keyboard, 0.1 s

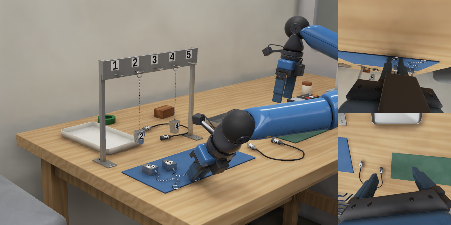R 376 410 1584, -12 99 -3, 52 9 85, 94. L 81 520 1204, -37 75 55, -83 0 -56, 19. Camera 542, 1 29 96, 100 -2 0

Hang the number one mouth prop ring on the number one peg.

L> a1 r8 w1 j1 x8
